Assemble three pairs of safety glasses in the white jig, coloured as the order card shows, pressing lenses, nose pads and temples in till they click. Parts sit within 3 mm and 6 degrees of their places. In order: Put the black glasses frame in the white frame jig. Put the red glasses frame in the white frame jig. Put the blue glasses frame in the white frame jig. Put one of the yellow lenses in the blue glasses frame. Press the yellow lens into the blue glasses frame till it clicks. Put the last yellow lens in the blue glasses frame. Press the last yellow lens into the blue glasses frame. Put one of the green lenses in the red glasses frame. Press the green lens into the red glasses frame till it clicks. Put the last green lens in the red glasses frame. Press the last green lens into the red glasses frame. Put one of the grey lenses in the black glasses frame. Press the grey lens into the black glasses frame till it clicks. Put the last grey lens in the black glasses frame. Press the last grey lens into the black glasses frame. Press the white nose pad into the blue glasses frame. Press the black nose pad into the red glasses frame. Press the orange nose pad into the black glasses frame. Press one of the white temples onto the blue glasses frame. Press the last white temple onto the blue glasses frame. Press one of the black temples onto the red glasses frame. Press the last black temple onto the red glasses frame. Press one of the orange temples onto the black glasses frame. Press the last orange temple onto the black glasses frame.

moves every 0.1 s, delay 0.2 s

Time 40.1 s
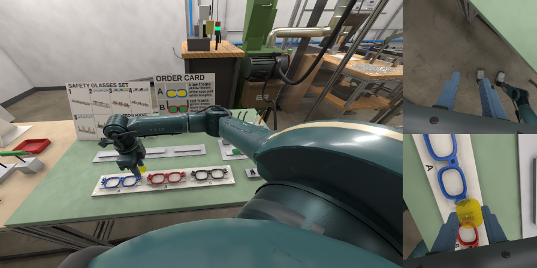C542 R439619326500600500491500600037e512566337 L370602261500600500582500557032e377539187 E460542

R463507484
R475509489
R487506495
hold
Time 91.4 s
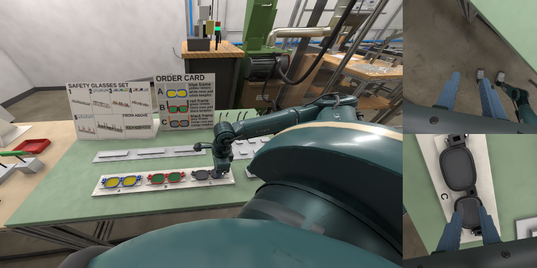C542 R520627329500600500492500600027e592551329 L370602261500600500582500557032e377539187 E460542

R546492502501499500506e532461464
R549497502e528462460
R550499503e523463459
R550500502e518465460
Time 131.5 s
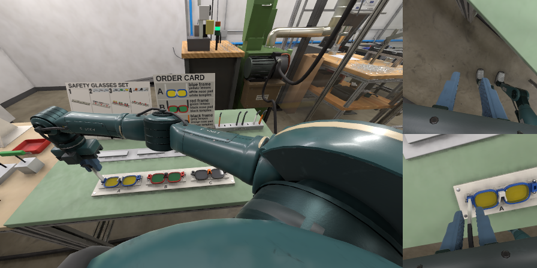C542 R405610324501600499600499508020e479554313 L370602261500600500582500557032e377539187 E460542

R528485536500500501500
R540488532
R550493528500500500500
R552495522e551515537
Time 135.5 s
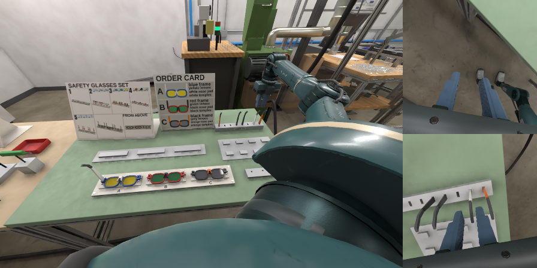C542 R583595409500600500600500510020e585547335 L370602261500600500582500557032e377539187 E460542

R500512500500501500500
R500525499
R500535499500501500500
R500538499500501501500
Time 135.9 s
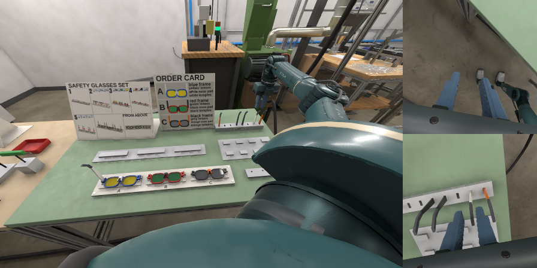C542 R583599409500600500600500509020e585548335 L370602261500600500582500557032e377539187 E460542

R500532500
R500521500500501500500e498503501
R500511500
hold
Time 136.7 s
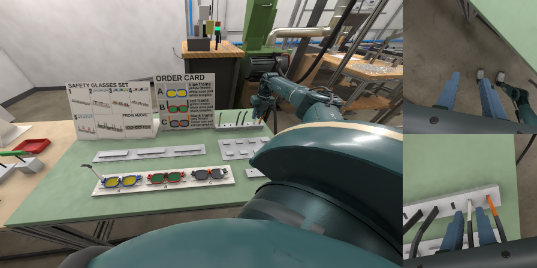C542 R583614409500600500600500508020e585552335 L370602261500600500582500557032e377539187 E460542

hold
hold
hold
R499493500
R499485500
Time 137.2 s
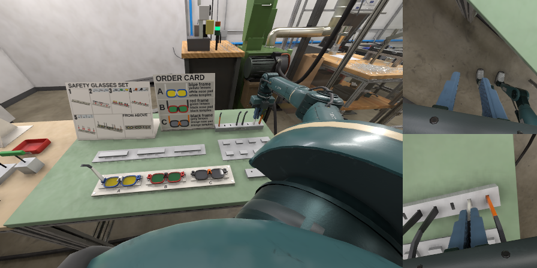C542 R583614409500600500600500508005e585552334 L370602261500600500582500557032e377539187 E460542

R499478499
R499475497
R501477484
R502482468
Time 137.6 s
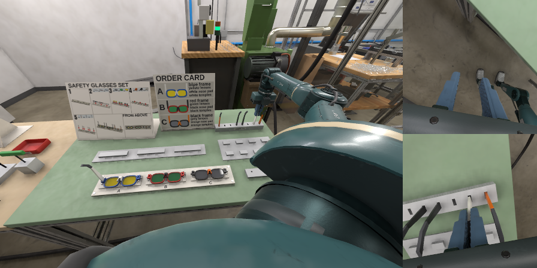C542 R582608409500600500600500508005e586550334 L370602261500600500582500557032e377539187 E460542

R496490456
R484496451
R469500456
R458501465498500501500
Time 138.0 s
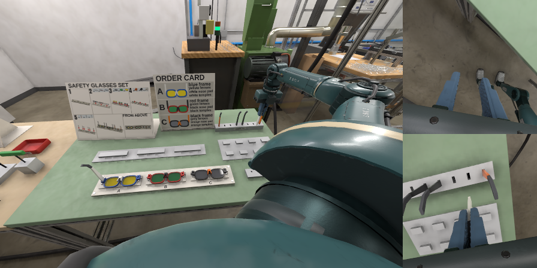C542 R581601396501600501600499508005e598542325 L370602261500600500582500557032e377539187 E460542

R451501472
R449501477
R448501479
R447501480499500500500
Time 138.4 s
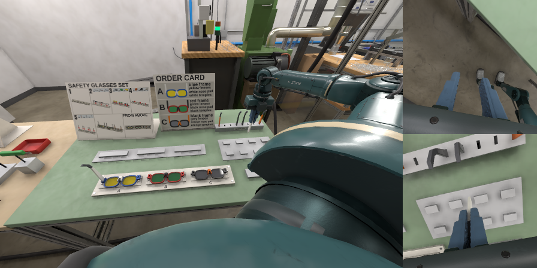C542 R563601382500600500600500508005e603536319 L370602261500600500582500557032e377539187 E460542

R448500481
R447501481
R447501481
R448500482e474517521
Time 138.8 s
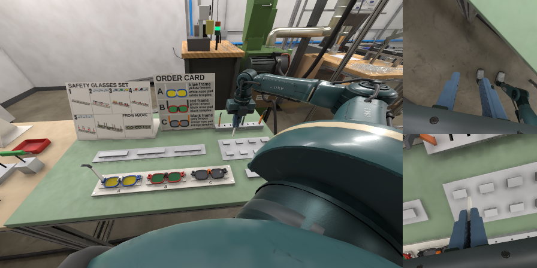C542 R541601374500600500600500508005e598542324 L370602261500600500582500557032e377539187 E460542

R448500481e470518521
R448500481e466518521
R449501481499499500500
R448500482
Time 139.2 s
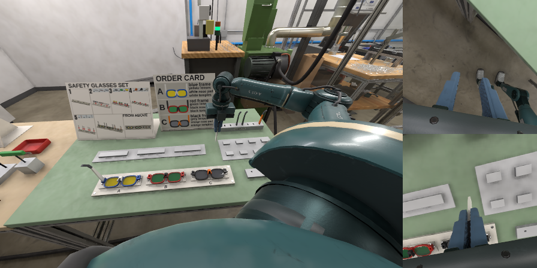C542 R519602366500600500600500507005e588550333 L370602261500600500582500557032e377539187 E460542

R447500482
R447500481
R449501481
R449501482
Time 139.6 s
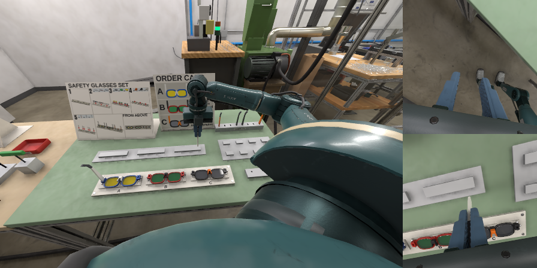C542 R497602359500600499600500508005e571557341 L370602261500600500582500557032e377539187 E460542

R448500482
R447500482
R448500481
R448501480
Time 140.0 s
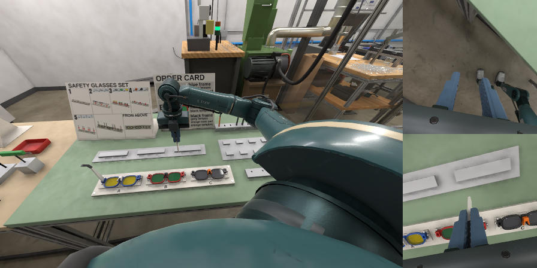C542 R475602351500600499600500508005e550562345 L370602261500600500582500557032e377539187 E460542

R449501478499500501500
R451502476
R455504471
R461505467
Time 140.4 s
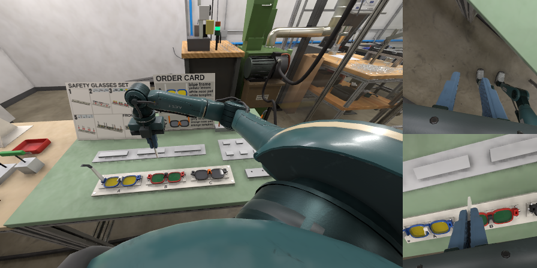C542 R453603343500600499600500508005e528563343 L370602261500600500582500557032e377539187 E460542

R475506468
R489506473500500500500
R497505484
R499501494
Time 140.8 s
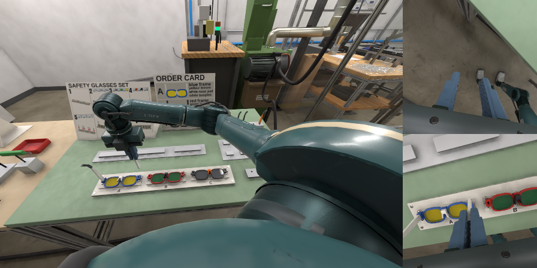C542 R439605330500600499600500508005e513564338 L370602261500600500582500557032e377539187 E460542

hold
hold
R501505495
R501509490
R501508491
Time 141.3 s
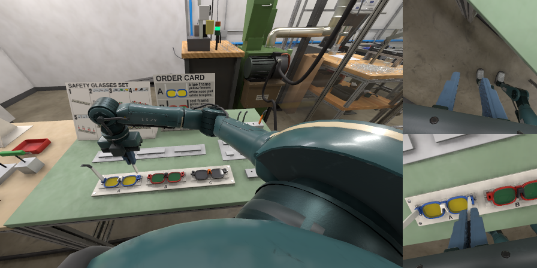C542 R438606327500600499600500508005e511565337 L370602261500600500582500557032e377539187 E460542

R500504496
R500504500
R500504500
R500505500
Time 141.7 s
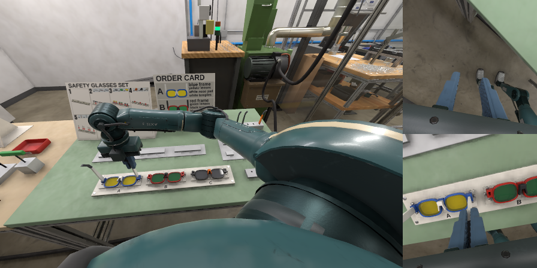C542 R439609324500600499600500508005e511567336 L370602261500600500582500557032e377539187 E460542

R500506500
R500505500
R500504500
hold
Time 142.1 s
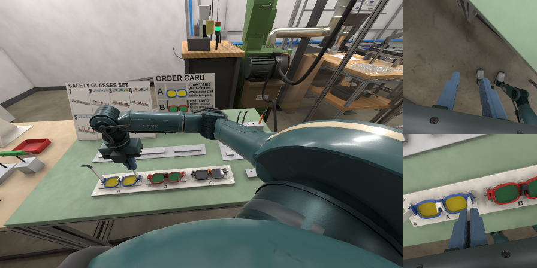C542 R439611324500600499600500508005e511568336 L370602261500600500582500557032e377539187 E460542

hold
R500502500
R500501500500500500515
hold
R500500500
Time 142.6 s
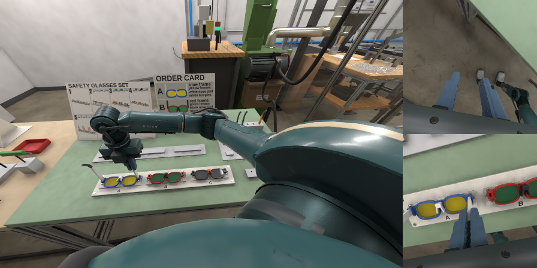C542 R439611324500600499600500508005e511568336 L370602261500600500582500557032e377539187 E460542

hold
hold
hold
R499496510
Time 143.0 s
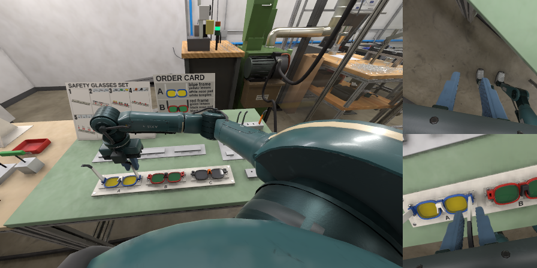C542 R439611324500600499600500508020e511568336 L370602261500600500582500557032e377539187 E460542

R499492521
R505487531
R514485536
R527485538
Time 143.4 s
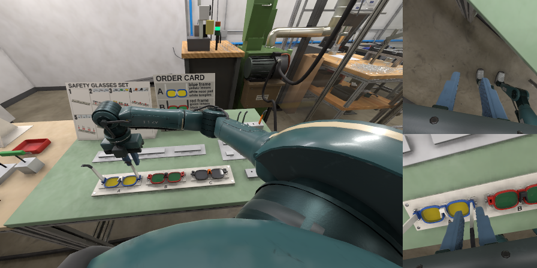C542 R439609330500600499600500508020e512566337 L370602261500600500582500557032e377539187 E460542

R538488536
R546491532
R550494528
R552496525
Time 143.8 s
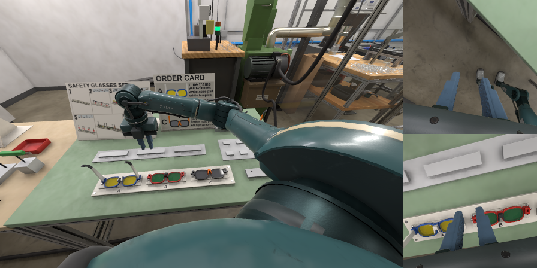C542 R451603345500600499600500508020e522562342 L370602261500600500582500557032e377539187 E460542

R553497524501500500500
R552497523
R552497523
R552497523
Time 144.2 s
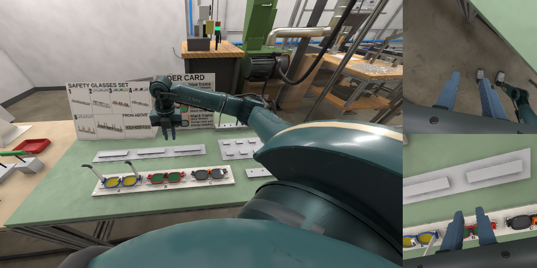C542 R473601356500600500600501508020e543561345 L370602261500600500582500557032e377539187 E460542

R551497523500499499500
R552496524
R552497524
R553497524500500500500
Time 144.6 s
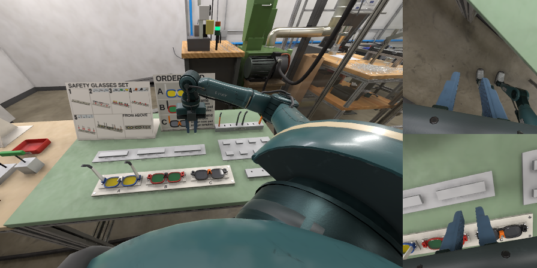C542 R495600365500600500600500509020e563558343 L370602261500600500582500557032e377539187 E460542

R551497523
R552496524
R552497524
R552497524501500500500
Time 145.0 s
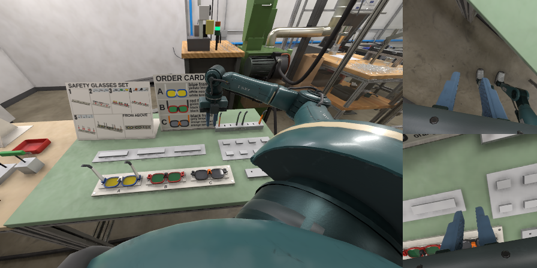C542 R518598375500600499600500509020e579553338 L370602261500600500582500557032e377539187 E460542

R551497525
R550497529
R546498533
R539498539
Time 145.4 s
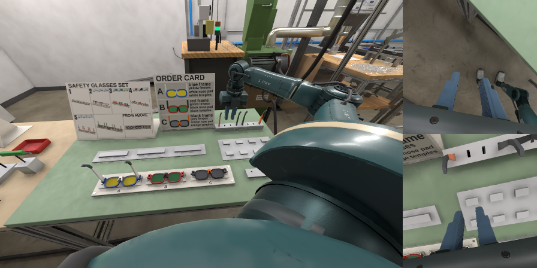C542 R537597384500600500600500509020e590547331 L370602261500600500582500557032e377539187 E460542

R531498543501499500500
R519500541
R508501532501500499500
R501501518
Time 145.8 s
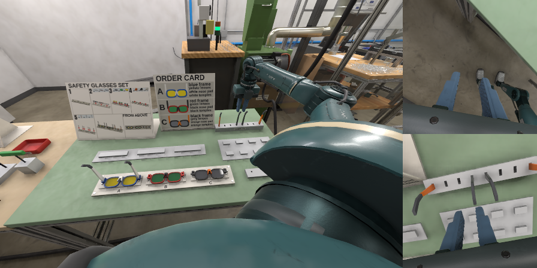C542 R556596401499600500599501510020e588548333 L370602261500600500582500557032e377539187 E460542

R499500506
R499500501
hold
R498502500
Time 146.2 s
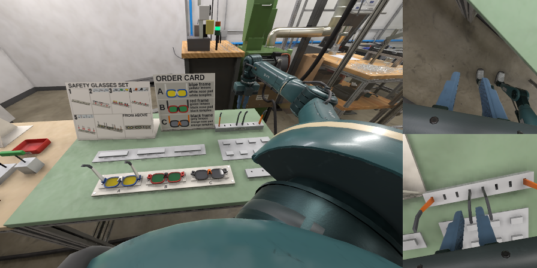C542 R557596407500600500600500510020e581549337 L370602261500600500582500557032e377539187 E460542

R498512500500501500500
R499523500500502500500
R499533500500502500500
R499536500
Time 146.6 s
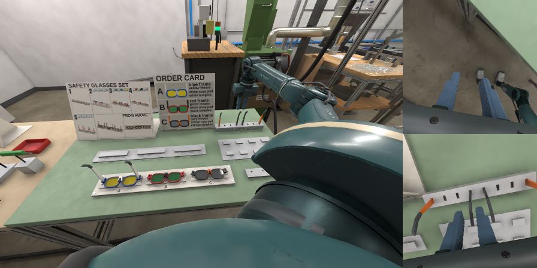C542 R556599407500600500600500509020e581550337 L370602261500600500582500557032e377539187 E460542

R499532500500501500500
R500521500
R500510500
hold
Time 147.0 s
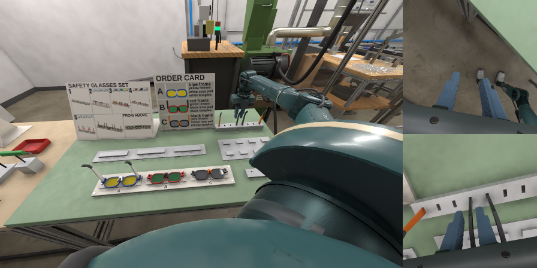C542 R556613407500600500600500507020e581554337 L370602261500600500582500557032e377539187 E460542

hold
R500500500500500500480
hold
hold
hold
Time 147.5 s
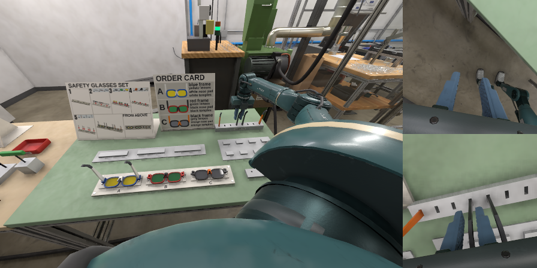C542 R556614407500600500600500507015e580555337 L370602261500600500582500557032e377539187 E460542

hold
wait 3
R499493500
R499486500
R499478500
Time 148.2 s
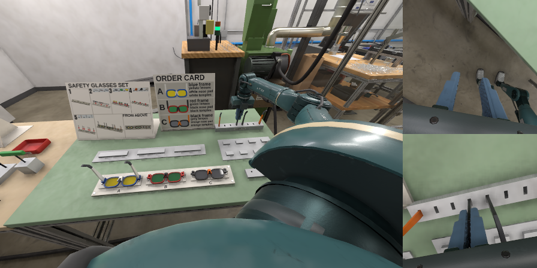C542 R557614407501600500600499507005e580555337 L370602261500600500582500557032e377539187 E460542

R499475497
R500476483
R502482467
R497490455
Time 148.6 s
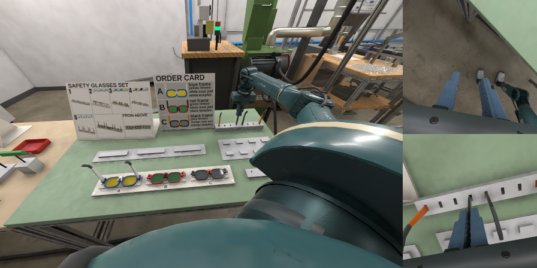C542 R556608407500600500600500507005e581552336 L370602261500600500582500557032e377539187 E460542

R486496451
R472500455498500500500
R461501461
R454502468
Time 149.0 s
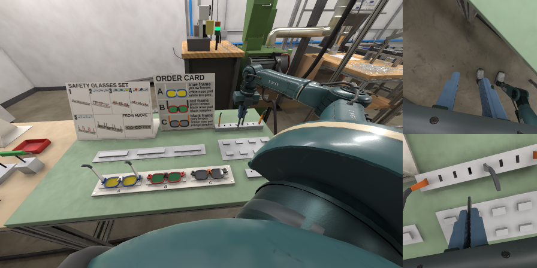C542 R553601391500600501600499507005e594545328 L370602261500600500582500557032e377539187 E460542

R451501472
R449501474e480513515
R450500476e477513516
R449500477499499500500e473515517
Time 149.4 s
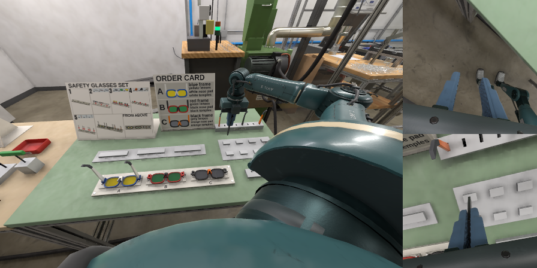C542 R535602377500600500600500507005e592547329 L370602261500600500582500557032e377539187 E460542

R449501477
R450501477
R450501477
R449500477
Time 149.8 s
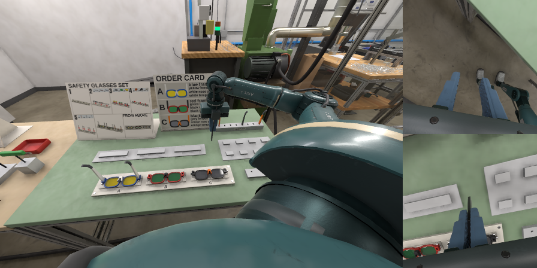C542 R513602368500600500600500508005e581554337 L370602261500600500582500557032e377539187 E460542

R450500478
R449500477499500501500
R449501476
R449501476
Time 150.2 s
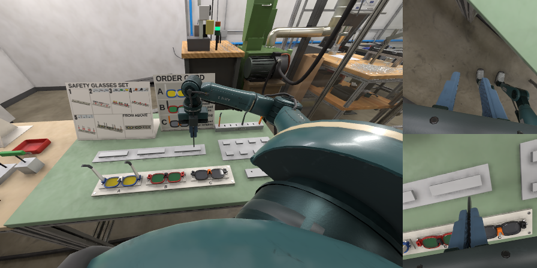C542 R492602358500600500600500508005e564560342 L370602261500600500582500557032e377539187 E460542

R450501476
R451501475e453494502
R452502472500500500500e453493499
R458504468e458498495
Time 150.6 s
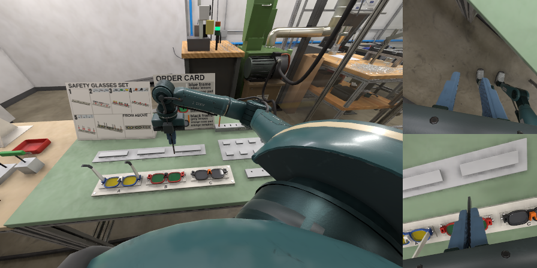C542 R471603348500600499600500508005e543564344 L370602261500600500582500557032e377539187 E460542

R464506463
R478506466
R490506472
R497504484
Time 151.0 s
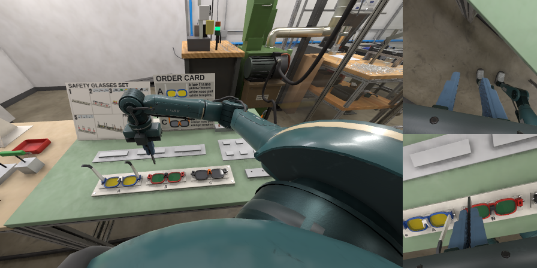C542 R452604335500600499600500508005e525563343 L370602261500600500582500557032e377539187 E460542

hold
R500500500499500500500
R500500500
R500501499
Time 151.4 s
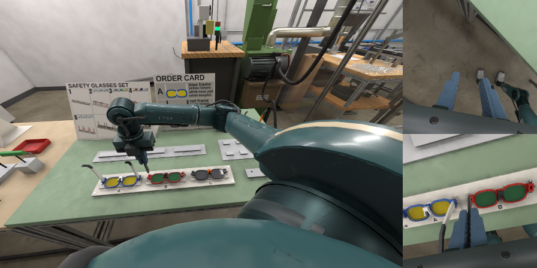C542 R449606328500600499600500508005e522564341 L370602261500600500582500557032e377539187 E460542

R501504496
R501508492
R501507494
R500505498
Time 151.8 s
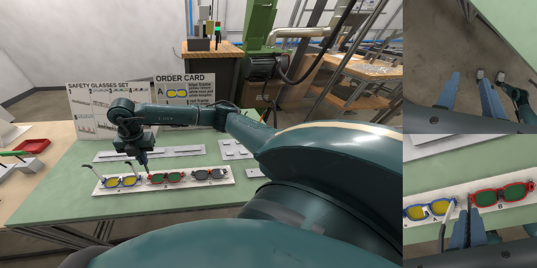C542 R449607327500600499600500508005e522565341 L370602261500600500582500557032e377539187 E460542

R500503500
R500504500
R500505500
R500506500
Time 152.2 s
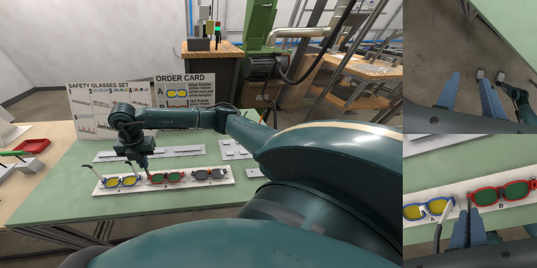C542 R450609325500600499600500508005e522566341 L370602261500600500582500557032e377539187 E460542

R500505500
R500504500
R500504500
hold
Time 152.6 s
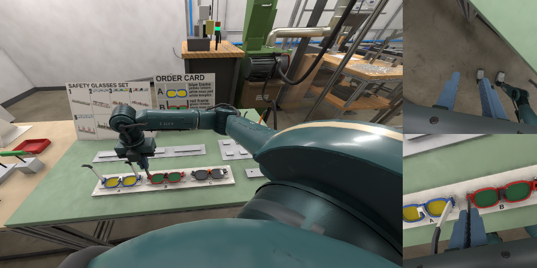C542 R450611325500600499600500508005e522567341 L370602261500600500582500557032e377539187 E460542

hold
R500502500
R500501500500500500515
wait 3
R500499500
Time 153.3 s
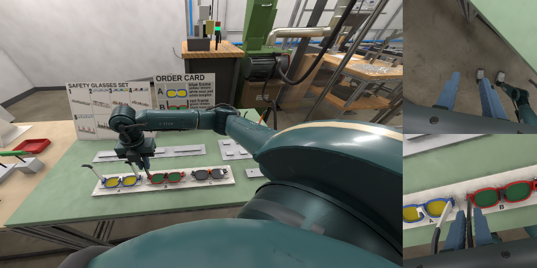C542 R450611325500600499600500508018e522567340 L370602261500600500582500557032e377539187 E460542

hold
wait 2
R499496510
R499492521
R504487531
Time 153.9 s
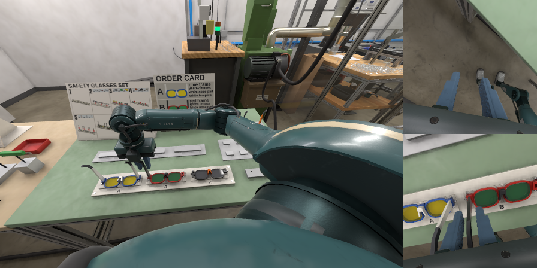C542 R450611325500600499600500508020e522567341 L370602261500600500582500557032e377539187 E460542

R513485536
R527485538
R538488535
R546491532
